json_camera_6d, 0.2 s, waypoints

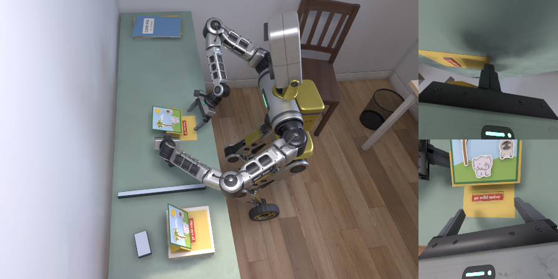R -78 -100 1370, -64 58 51, -30 -80 53, 110. L -203 -7 1333, -19 -27 95, -98 -1 -20, 0. Base. Camera 1142, 6 -55 -83
{"right": {"position": [-0.078, -0.100, 1.370], "rotation": [-0.707, -0.189, -0.681, -0.296, -0.796, 0.528], "gripper": 0.110}, "left": {"position": [-0.203, -0.007, 1.333], "rotation": [-0.066, 0.964, 0.259, -0.980, -0.014, -0.196], "gripper": 0.000}, "base": [0.000, 0.000, 0.000]}

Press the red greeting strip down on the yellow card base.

{"right": {"position": [-0.086, -0.088, 1.370], "rotation": [-0.674, -0.301, -0.675, -0.168, -0.827, 0.537], "gripper": 0.110}, "left": {"position": [-0.203, -0.007, 1.333], "rotation": [-0.066, 0.964, 0.256, -0.980, -0.014, -0.196], "gripper": 0.000}, "base": [0.000, 0.000, 0.000]}
